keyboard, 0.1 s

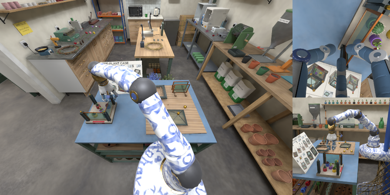R -251 533 459, 5 100 4, -99 4 9, 21, tips 0 -20 146, 16 9 146, -15 9 147. Base. Head 0 49. Camera 1605, 0 75 66, 100 0 0

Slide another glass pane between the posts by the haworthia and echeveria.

> d21 w8 e3
